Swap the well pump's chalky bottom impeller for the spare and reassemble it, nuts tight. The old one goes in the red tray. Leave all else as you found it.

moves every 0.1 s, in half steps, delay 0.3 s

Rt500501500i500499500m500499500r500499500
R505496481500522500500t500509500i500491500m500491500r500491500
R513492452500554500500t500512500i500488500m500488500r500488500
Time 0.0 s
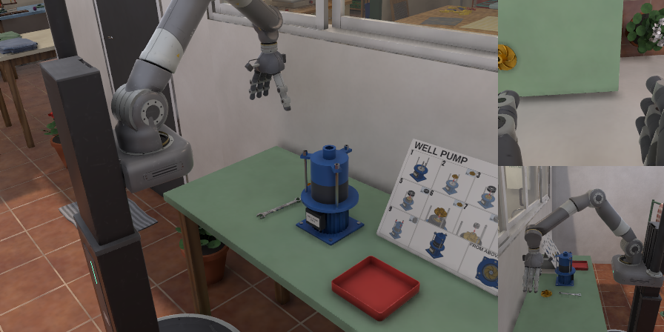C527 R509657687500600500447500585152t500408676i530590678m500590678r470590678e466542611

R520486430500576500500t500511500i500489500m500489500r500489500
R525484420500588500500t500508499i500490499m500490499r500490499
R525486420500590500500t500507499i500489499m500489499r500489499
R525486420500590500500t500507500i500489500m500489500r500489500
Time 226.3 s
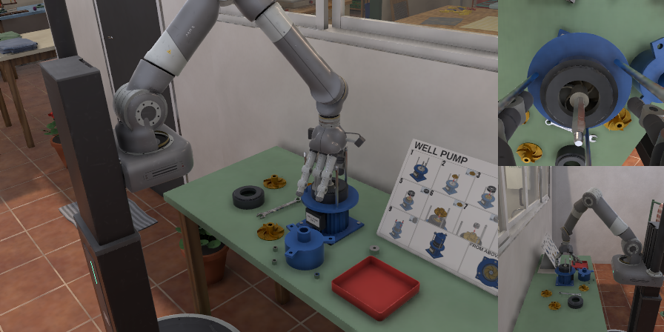C527 R546686575499600500445500417123t500426676i530624658m500572678r470625657e482546595

hold
hold
Rt500504500m500496500
Rt500512500m500489500
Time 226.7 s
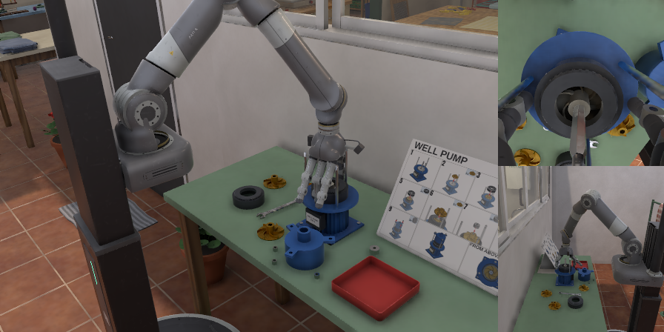C527 R546689575500600500445500417123t500426676i530624658m500572678r470625657e483546595

Rm500489500
Rm500490500
Rt500494500m500495500
Rt500496500r500499501
Rt500502500i500497502m500489500r500496504
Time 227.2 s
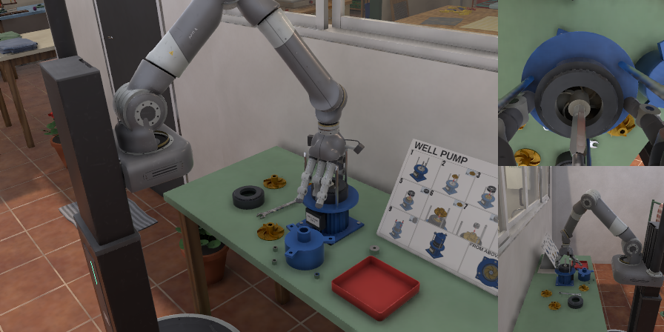C527 R546689575500600500445500417106t500434676i530624658m500563678r470625657e483546595

Rt500510501i500493506m500482500r500493506
Rt500511501i500490508r500492507
Rt500514500i500492506m500478499r500490508
Rt500514500i500494504r500492506
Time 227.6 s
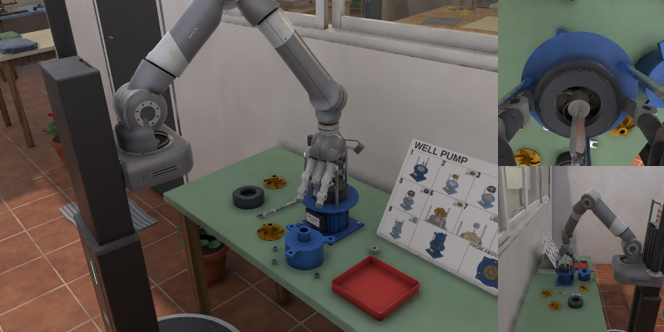C527 R546689575500600500445500417105t500431676i530622660m500560678r470623658e483546595

Ri500497502
Rr500496503
R500498500r500497502
R502484500
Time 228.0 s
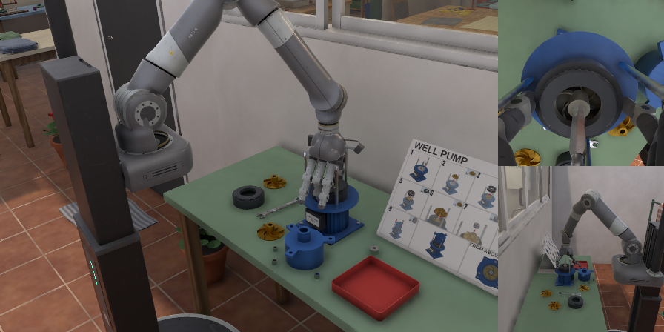C527 R546689575500600500444500417103t500433676i530607671m500559678r470612668e483546595

R502466500
R500442500
R498426500
R500410500
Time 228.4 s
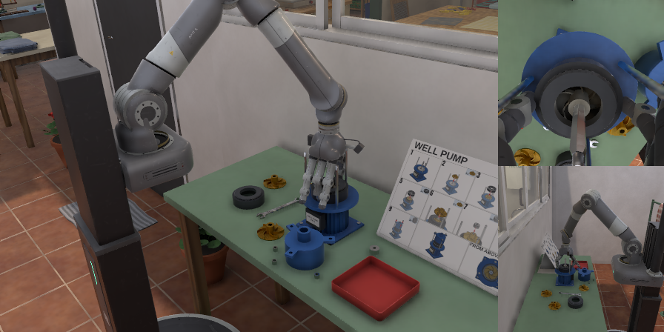C527 R546686575500600500445500417103t500433676i530605672m500559678r470608670e481544595

R500400500
R500396500
R500402500500492502500
R502422502500460502500
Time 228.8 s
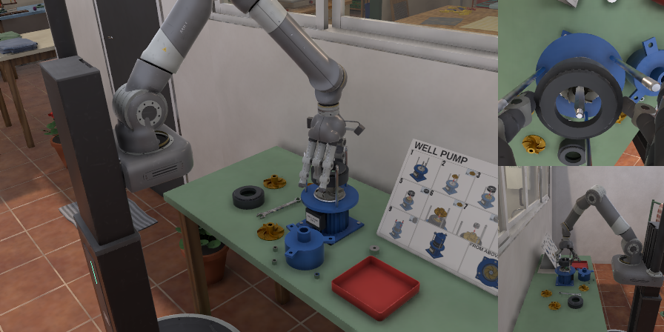C527 R546666575501600500445500417103t500433676i530605672m500559678r470608670e470536593

R507446505500424500500
R512460510500408500500
R516464516498406500500
R519468521498406500500
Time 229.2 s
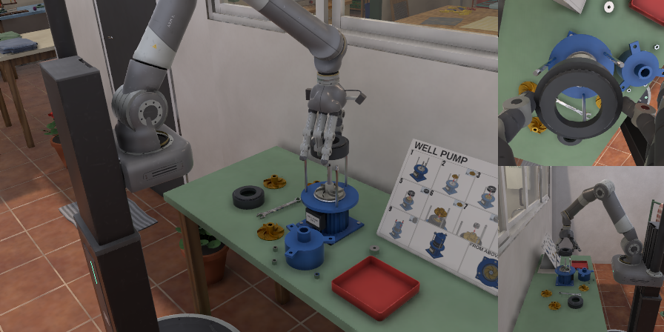C527 R547649576501600500472501404103t500433676i530605672m500559678r470608670e462529587

R522472525500408502500
R526476527500408502500
R528480526500406500500
R528484528500406500500
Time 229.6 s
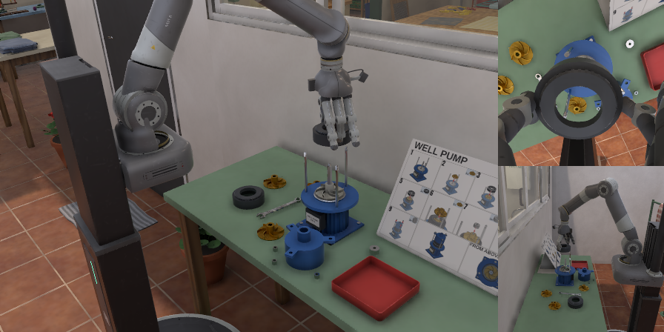C527 R550643579501600500535499406103t500433676i530605672m500559678r470608670e462528583

R527486531500406500500
R529488530500408500500
R531490530500408500500
R531492530500406500500
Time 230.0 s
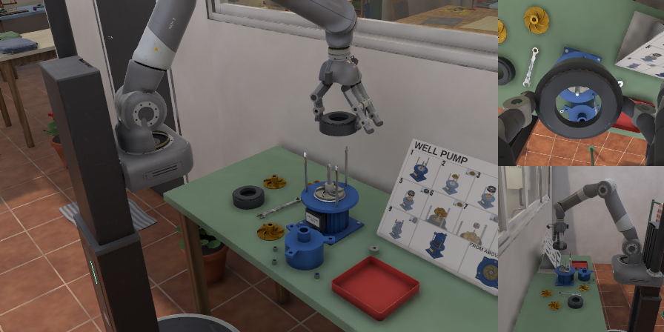C527 R557638586500600500592500461103t500433676i530605672m500559678r470608670e466530581

R529498530500406500500
R529504530502408500500
R526512529502408500500
R526520525500406500500
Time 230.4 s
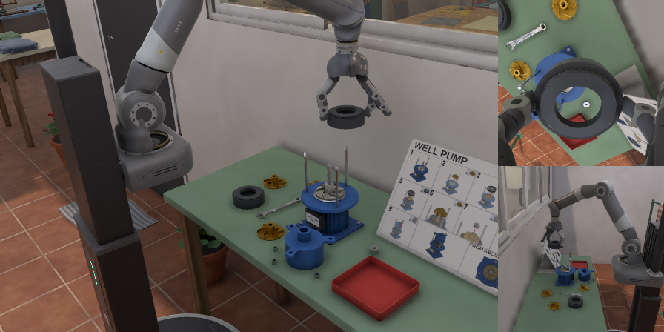C527 R563637592500600500597500523103t500433676i530606672m500559678r470608670e472533580

R523528523500406498500
R519534520500406498500
R515536518500408500500
R514544516500414500500
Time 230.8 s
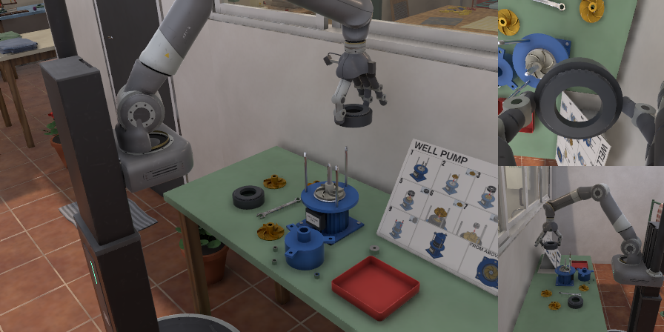C527 R569641598500600500558500582103t500433676i530606672m500559678r470608670e479538578

R516554516500426498500
R516572516500456498500
R517590518
R514600516
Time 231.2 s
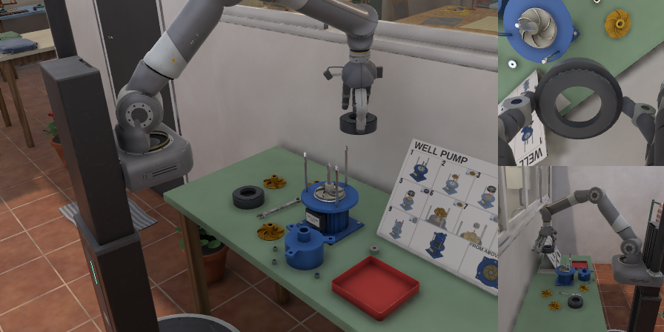C527 R573652603500600500487500599103t500433676i530606672m500559678r470608670e486543576

R512600512
R507598509
R505600507
R505602505
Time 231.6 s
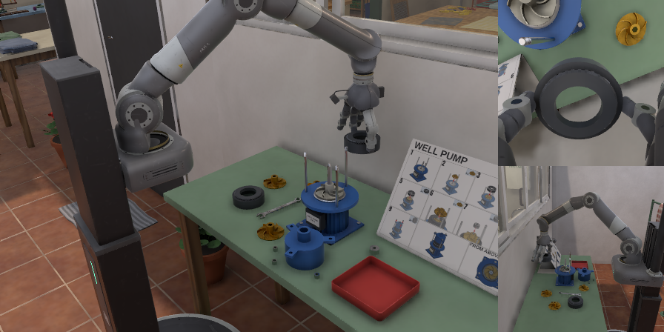C527 R576670606500600499480500598103t500433676i530606672m500559678r470608670e495554579

R503602504
R502598502
R500594502
R500578500
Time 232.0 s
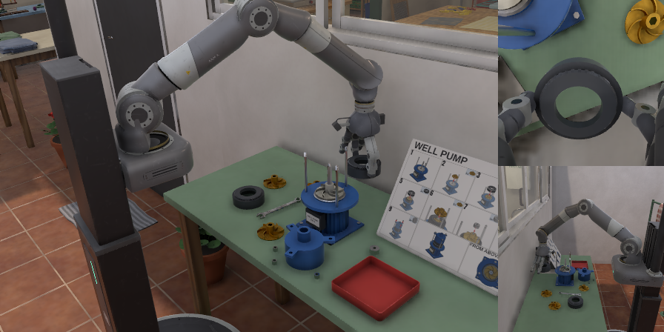C527 R577695607500600499480500598103t500433676i530606672m500559678r470608670e503567581

R500556500
R500538498
R500526498
R502512500
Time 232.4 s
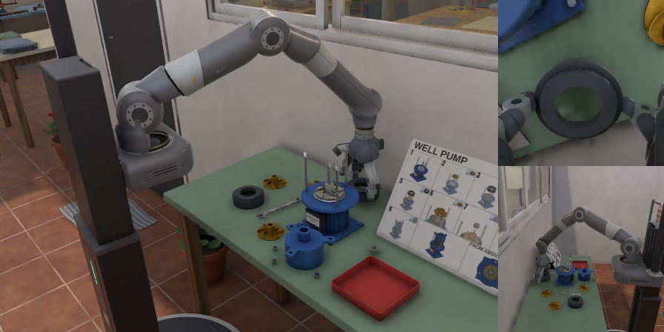C527 R578712607500600500481500598103t500433676i530606672m500559678r470608670e508578583

hold
hold
hold
R500500500500498500500t500510500i500502499m500484499r500499500
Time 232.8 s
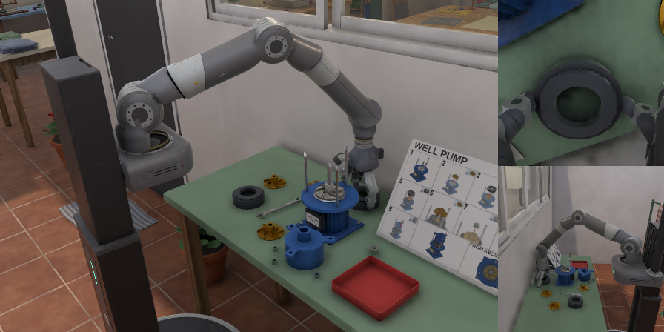C527 R578717607500600500481500598103t500433676i530606672m500559678r470608670e509580583

Rt500503500i500501500m500495500r500499500
Rt500499500m500501500r500501500
Rt500498500m500502500
Rt500497500m500503500r500501500
Rt500496500m500504500
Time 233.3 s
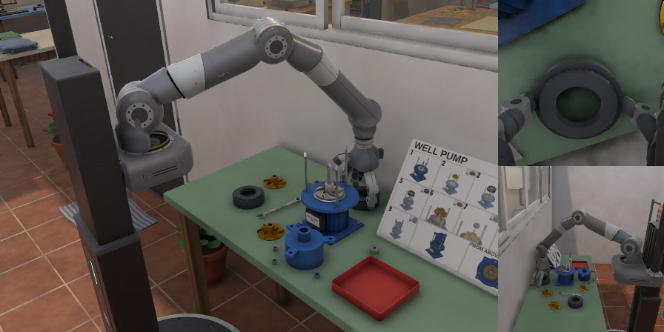C527 R578717607500600500480500598106t500431676i530606672m500560678r470608670e509580583

Rt500490500i500509494m500512500r500507495
Rt500494500i500507495m500510500r500511491
Rt500497500i500513490
Rt500501500i500508493r500508494
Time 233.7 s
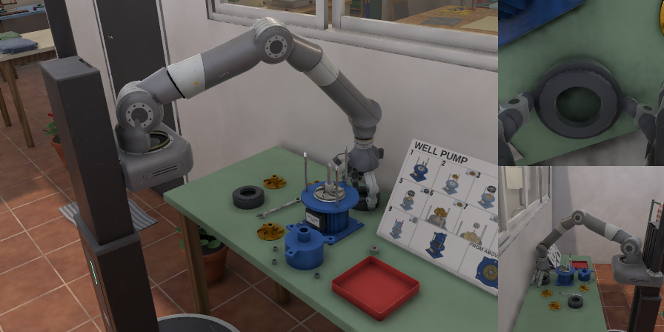C527 R578717607500600500480500598119t500425676i530608670m500568678r470611669e509580583

Ri500508494
Ri500507495r500506495
Rr500505496
R500498498i500505496r500505496
